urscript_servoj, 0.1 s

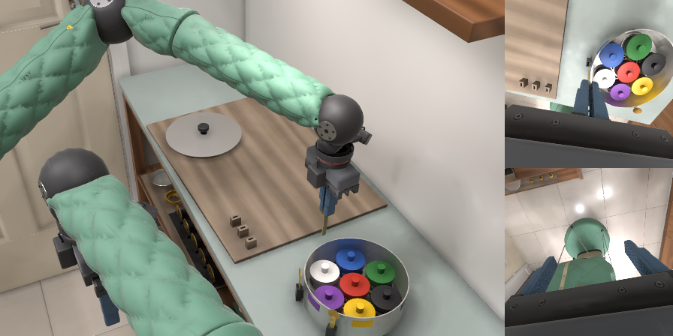R joints 130 45 -87 144 -48 86 -82, 348 -101 261, 0 0 -100, 0 -100 0, 110. L joints 119 20 -113 89 117 -79 63, 809 -22 166, 0 0 -100, 3 -100 0, 4. Torso joints 466. Base. Camera 283 -725 975, 35 69 -63, 89 -45 1
servoj([2.2766, 0.7833, -1.5115, 2.5067, -0.8314, 1.5010, -1.4306]) # right
rq_move(0) # right
servoj([2.0771, 0.3502, -1.9715, 1.5586, 2.0506, -1.3838, 1.1006]) # left
rq_move(246) # left
set_torso([0.466])
set_base([0.000, 0.000, 0.0000])

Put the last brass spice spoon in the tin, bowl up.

servoj([2.0665, 0.3462, -1.9775, 1.5608, 2.0427, -1.3721, 1.1310]) # left
rq_move(255) # left
set_base([0.000, 0.000, 0.0003])
